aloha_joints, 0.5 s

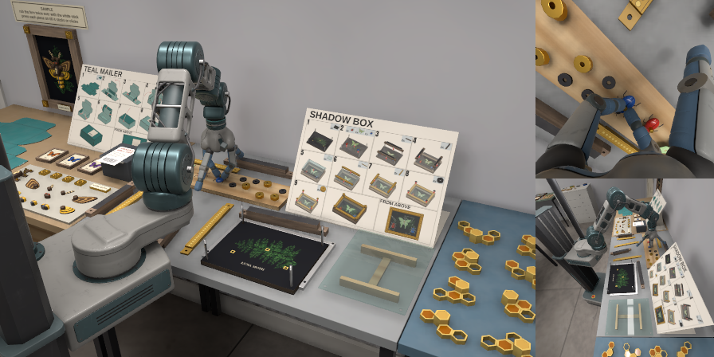R joints 3 -37 39 94 0 48 -71, 582 227 42, 0 0 -100, -25 97 0, 4, tips 0 -11 157, 120 0 142, 0 11 157, -120 0 142. Torso joints 576. Base. Camera -377 -940 846, 62 62 -48, 69 -72 -4
[0.059, -0.642, 0.673, 1.637, -0.004, 0.832, -1.240, 0.02, 0.000, -0.011, 0.157, 0.120, 0.000, 0.142, 0.000, 0.011, 0.157, -0.120, 0.000, 0.142, 0.576, 0.000, 0.000, 0.000]

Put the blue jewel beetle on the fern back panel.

[0.062, -0.639, 0.583, 1.634, -0.004, 0.924, -1.246, 0.00, 0.000, -0.008, 0.156, 0.111, 0.000, 0.148, 0.000, 0.007, 0.155, -0.115, 0.000, 0.145, 0.576, 0.000, 0.000, 0.000]
